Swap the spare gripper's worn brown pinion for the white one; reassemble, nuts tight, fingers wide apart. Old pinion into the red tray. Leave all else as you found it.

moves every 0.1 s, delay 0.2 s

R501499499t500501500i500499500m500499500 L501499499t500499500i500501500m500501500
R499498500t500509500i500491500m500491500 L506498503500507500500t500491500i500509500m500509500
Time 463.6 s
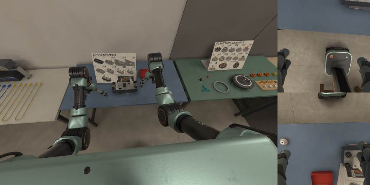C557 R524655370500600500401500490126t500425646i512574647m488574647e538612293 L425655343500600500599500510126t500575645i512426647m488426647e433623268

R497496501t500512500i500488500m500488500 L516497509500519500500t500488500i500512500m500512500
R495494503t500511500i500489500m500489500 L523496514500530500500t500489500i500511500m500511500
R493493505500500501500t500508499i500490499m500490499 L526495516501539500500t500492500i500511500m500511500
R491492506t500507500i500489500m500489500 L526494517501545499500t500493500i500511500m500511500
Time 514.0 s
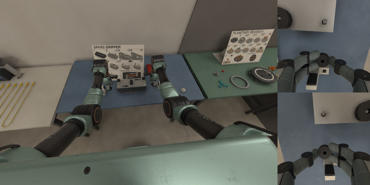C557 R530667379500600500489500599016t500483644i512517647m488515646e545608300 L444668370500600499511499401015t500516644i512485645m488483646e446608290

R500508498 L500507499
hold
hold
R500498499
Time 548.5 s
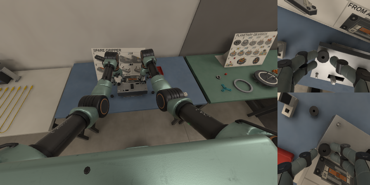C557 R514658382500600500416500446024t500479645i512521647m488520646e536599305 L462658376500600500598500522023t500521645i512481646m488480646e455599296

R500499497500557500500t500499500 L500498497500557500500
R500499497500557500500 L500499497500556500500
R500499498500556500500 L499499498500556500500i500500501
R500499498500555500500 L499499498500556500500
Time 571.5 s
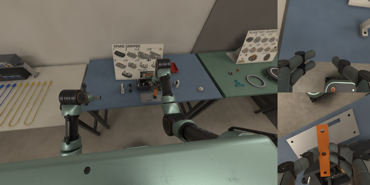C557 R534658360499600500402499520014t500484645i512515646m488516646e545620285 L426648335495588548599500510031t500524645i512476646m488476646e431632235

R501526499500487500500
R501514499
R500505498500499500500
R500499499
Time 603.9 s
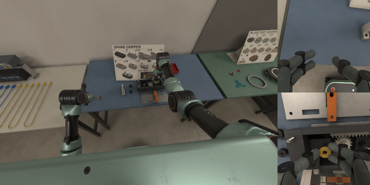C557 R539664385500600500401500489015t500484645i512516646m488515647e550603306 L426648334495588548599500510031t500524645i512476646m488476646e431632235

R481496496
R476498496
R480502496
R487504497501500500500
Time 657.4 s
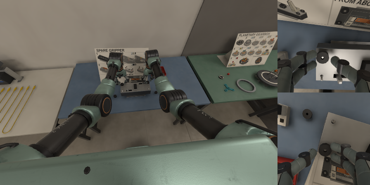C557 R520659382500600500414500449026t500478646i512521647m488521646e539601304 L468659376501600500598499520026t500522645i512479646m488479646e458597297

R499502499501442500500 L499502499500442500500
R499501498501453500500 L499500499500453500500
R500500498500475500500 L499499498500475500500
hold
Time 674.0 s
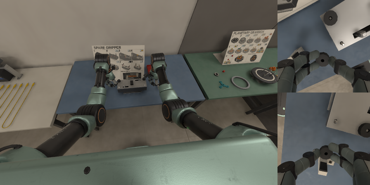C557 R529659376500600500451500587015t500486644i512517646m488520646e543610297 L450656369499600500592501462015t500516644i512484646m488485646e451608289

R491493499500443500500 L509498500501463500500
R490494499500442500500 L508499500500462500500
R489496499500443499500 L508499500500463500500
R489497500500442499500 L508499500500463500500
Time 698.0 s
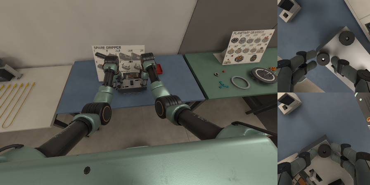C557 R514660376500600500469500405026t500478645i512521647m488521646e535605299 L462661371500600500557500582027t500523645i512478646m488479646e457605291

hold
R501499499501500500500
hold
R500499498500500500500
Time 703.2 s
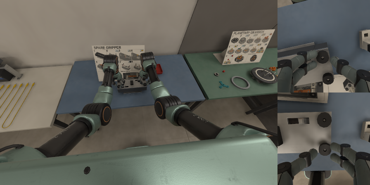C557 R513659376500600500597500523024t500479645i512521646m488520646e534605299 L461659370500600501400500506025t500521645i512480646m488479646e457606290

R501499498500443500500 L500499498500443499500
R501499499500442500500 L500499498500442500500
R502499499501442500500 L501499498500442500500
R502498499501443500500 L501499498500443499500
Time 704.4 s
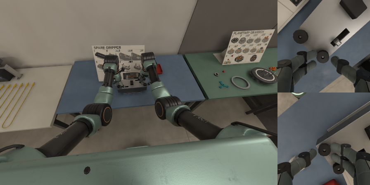C557 R514658376500600500406500533026t500478645i512521647m488521646e535606298 L462659370500600500581500441026t500522646i512479647m488478647e458606290

R500500499501443500500 L499500500500443500500
R500502499501444500500 L500501500500444500500
R500503499500443500500 L500503499500443500500
R500504500500443500500 L499504499500444500500
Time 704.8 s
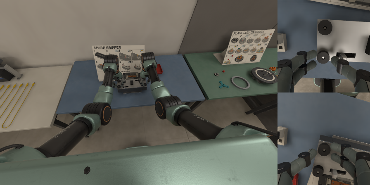C557 R514659376500600500413500450026t500478645i512521647m488521646e535605299 L462659370500600500597500522026t500522646i512479647m488478647e457605290

R499503500500443500500 L499504499500443500500
R499502499500444500500 L499502499500443500500
R499500498501460500500 L500500499500459500500
R500499498501482500500 L500499499500482500500
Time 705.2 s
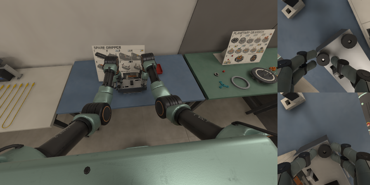C557 R514661376500600500480499402026t500478645i512521647m488521646e535605299 L462661371500600500548500588026t500522646i512479647m488478647e457605290

hold
hold
R500499499
hold
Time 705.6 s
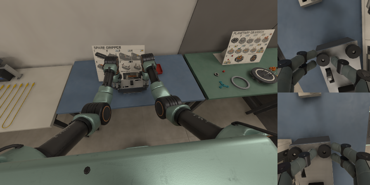C557 R514661376500600500506500400026t500478645i512521647m488521646e535605299 L462661371500600500523500597026t500522646i512479647m488478647e457605291

R500499499
L500499499
R501499499
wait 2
R500499499500501500500t500501500i500498500m500499500 L500499499500501500500t500498500i500502500m500502500
R500499499500502500500t500505500i500495500m500495500 L500499499500503500500t500494500i500505500m500506500
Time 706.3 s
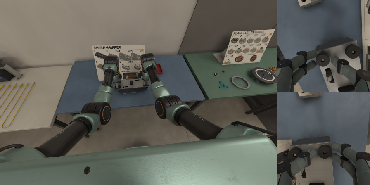C557 R514661376500600500506500400026t500478645i512521647m488521646e535605299 L462661371500600500523500597026t500522646i512479647m488478647e457605291

R500499499500504500500 L500499499500505500500i500505500
R500499499500509500500t500505500i500495500m500495500 L501499498500509500500t500495500i500505500m500506500
R501499499500527500500t500504499i500497499m500497499 L501499498501527500500t500495497i500504498m500504498
R501499499500546500500t500513494i500490496m500489496 L501499498501546500500t500485493i500511495m500511495
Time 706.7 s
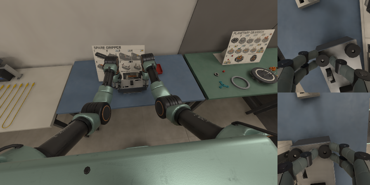C557 R514661377500600500501500400020t500481646i512518647m488519647e535605299 L462661371500600500529500596020t500519646i512482647m488482647e457605291

R501499498500555500500t500522489i500483492m500482492 L501499498500555500500t500476488i500518492m500517492
R500499498500556500500t500524488i500481492m500480491 L501498498500556500500t500475487i500519492m500518492
R500498498500556500500i500481492m500480491 L500498498500556500500
R500498498500556500500 L500498498501556500500t500476488i500519492m500518492
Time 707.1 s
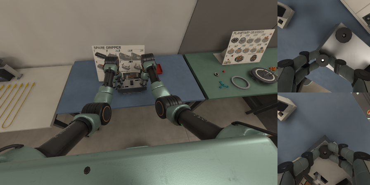C557 R514661376500600500438500421015t500484644i512516646m488517646e535605299 L462661370500600500582500557015t500516645i512484646m488484646e457605290

R500498498500556500500m500481493 L499498498501556500500
R500498498501556500500 L499498498501556500500
R500498498501556500500 L499498498500556500500
R499498498500557500500 L499498498500557500500
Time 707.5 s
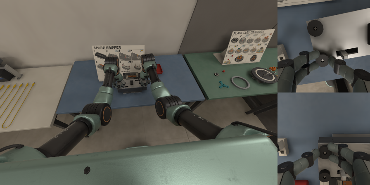C557 R514661376500600500400500493015t500484644i512515646m488516646e535605299 L462662370500600500597500477015t500516644i512484646m488484646e457606290

R499498499500556500500 L499498498500556500500
R499498499500556500500 L499498499501555500500
R499498499500557500500 L498498499501557500500
R499498499500556500500 L498498499500557500500
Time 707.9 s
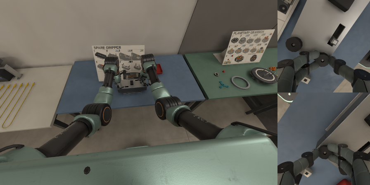C557 R514661376500600500429500570015t500484644i512515646m488516646e535606298 L462662370500600500547500412015t500516644i512484646m488484646e457606290

R499498499500556500500 L499498499500557501500
R499498499500556500500 L499498499500556500500
R500498499500556500500 L499498500500555500500
R500498499500557500500 L499498500500557500500
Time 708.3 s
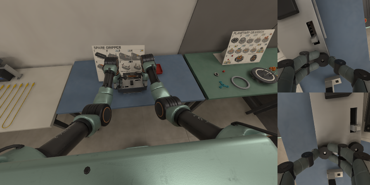C557 R514661375500600500505500600015t500484644i512515646m488516646e535606298 L461662370500600500466500406014t500516644i512484646m488484646e457606290

R500498500500557500500 L499498500501557500500
R500498500500557500500 L499498500501556500500
R500498500501557500500 L500498500500557501500
R500498500500556500500 L500498500500556501500
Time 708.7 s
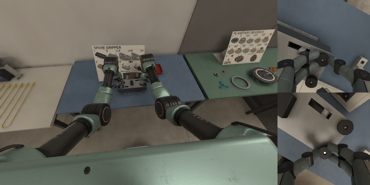C557 R513661376500600500578500562015t500484644i512515645m488516646e535605299 L461662370501600500407501463014t500516644i512484646m488484646e457606290

R500498499500557500500 L500498500500557500500
R500498499500556500500 L500498499500556500500
R501498499500557500500i500483493m500480491 L501498499500558500500
R501498498500555500500 L501498498501555500500i500522491m500517493
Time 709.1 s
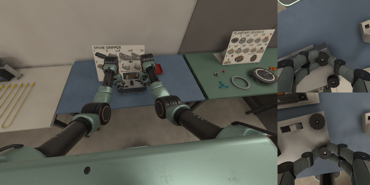C557 R513661376500600500599500483014t500484644i512515645m488517646e534605299 L461662371500600500410500545015t500516644i512483646m488485646e456605290

R501498498500548500500 L500498497500548500500
R499498497500537500500i500487495m500477490 L497498496500537501500t500478489i500526489m500511495
R497498496500521500500i500493497m500476489 L496498496500521501500i500528488m500506497
Ri500498499m500474488 L496499496500508500500i500530487m500497502
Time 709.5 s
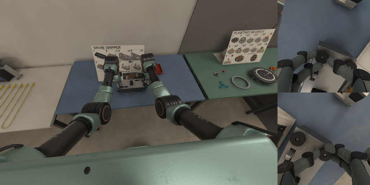C557 R514661376500600500562500421011t500485644i512508643m488519647e534605298 L462661371500600500464500593011t500514644i512479647m488494643e456605290

Ri500502502m500473488 Lm500495503
hold
Rt500517492i500502501m500479491 Lt500483492i500524491m500496502
Rt500506498i500501500m500492498 Lt500494498i500509498m500499501
R496498495t500499500m500501500 L495498496t500501500i500499500m500499500
Rt500498500i500502500m500502500 Lt500502500i500498500m500497500
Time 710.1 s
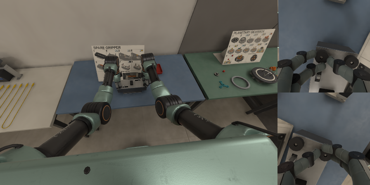C557 R514661377500600500552500415010t500485644i512504642m488520647e534605299 L462661371501600500475500597009t500514644i512478647m488497641e456605290

Rt500497500i500504500m500503500 Lt500503500i500497500m500496500
Rt500496500i500505501m500504500 Lt500504499i500497499m500494500
R496498495t500493500i500517503m500504499 L495497496t500507500i500496499m500482504
R497490495500497500500i500522505m500501499 L494490495500497500500i500499499m500476505
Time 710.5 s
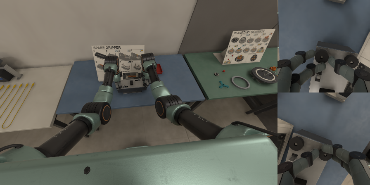C557 R514661377500600500552500414014t500482645i512504641m488523647e534605299 L462661371501600500476500597014t500517645i512475648m488497641e456605290

R499483496500494500500t500496501i500525506m500499500 L492483495500492500500t500504501i500502499m500473506
R509484498500486500500i500514503 L483484495499482501500t500502501i500503500m500478505
R522488502500478500500i500502501m500499500 L476488498500472500500m500496502
R535495505499472500500i500496500 L467494501500464500500m500504500
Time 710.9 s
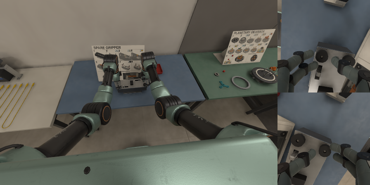C557 R514657376500600500555500416031t500476645i512523646m488525646e534605299 L461658371500600501471500596031t500524645i512473647m488478645e456605290

R543498507499468500500 L459498501499460500500m500507499
R545500507500467500500 L456500501499459500500
R544500506501467500500 L456501499500458500500
R540503504500466500500 L459503499501458500500m500501500
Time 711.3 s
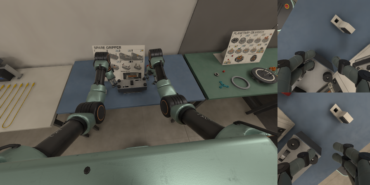C557 R528655379500600500583500444032t500475646i512525647m488524647e542606301 L447654371500600500428500570033t500525645i512476647m488474647e448606292

R533507503500467500500 L466507499501459500500
R521511502500472500500 L479511500500464500500
R510513500500479500500 L491512500500473500500
R503509499500487500500 L497508499500485500500
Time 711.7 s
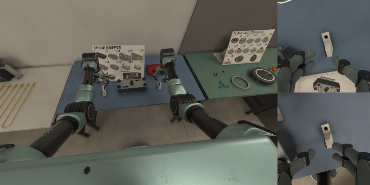C557 R545656382500600500600500491032t500475646i512524647m488524647e554607303 L430657372500600501401500515032t500525645i512476647m488476646e438606292

hold
hold
R500498499 L501499498500500500500
hold
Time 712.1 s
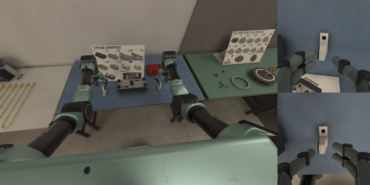C557 R547661382500600499599500511032t500475646i512524647m488524647e555607302 L427660372500600500401500489032t500525645i512476647m488476646e436605292

R500500499 L501500499
R500508499 L501507499
R500517498 L501517499500499500500
R499526498501499500500 L500526499
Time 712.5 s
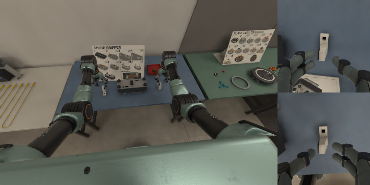C557 R547661382500600500599500511032t500475646i512524647m488524647e555607303 L428661372500600500401500489032t500525645i512476647m488476646e436605292

R499531499 L500530499500499500500
R500528499 L500528498
R500522499 L500523498
R500515499 L500515499
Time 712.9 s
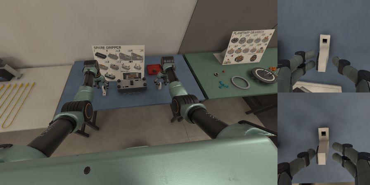C557 R547671382500600500599500512032t500475646i512524647m488524647e555607302 L428671372500600500401500488032t500525645i512476647m488476646e436604293

R500510498 L500510498
R500504498
L500500498
hold
